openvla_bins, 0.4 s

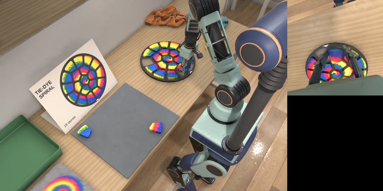R 244 -158 1568, 1 59 80, -62 63 -46, 58. Base. Camera 1224, 0 -60 -80

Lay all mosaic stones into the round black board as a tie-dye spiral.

127 133 134 128 128 128 103 128 128 128
